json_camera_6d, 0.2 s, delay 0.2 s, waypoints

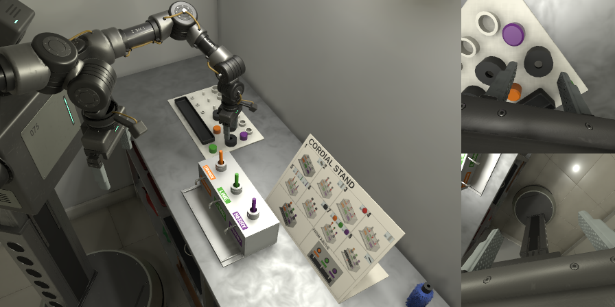R -248 21 897, 0 69 72, -21 70 -68, 110. L 1 -88 1611, 0 69 72, -42 65 -63, 60. Base. Camera 1171, 0 -69 -72
{"right": {"position": [-0.248, 0.021, 0.897], "rotation": [0.977, 0.154, -0.147, -0.213, 0.703, -0.678], "gripper": 0.110}, "left": {"position": [0.001, -0.088, 1.611], "rotation": [0.905, 0.304, -0.296, -0.425, 0.652, -0.628], "gripper": 0.060}, "base": [0.000, 0.000, 0.000]}

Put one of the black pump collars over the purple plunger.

{"right": {"position": [-0.248, 0.021, 0.897], "rotation": [0.977, 0.154, -0.148, -0.214, 0.703, -0.678], "gripper": 0.110}, "left": {"position": [0.000, -0.077, 1.622], "rotation": [0.905, 0.304, -0.296, -0.425, 0.652, -0.628], "gripper": 0.060}, "base": [0.000, 0.000, 0.000]}
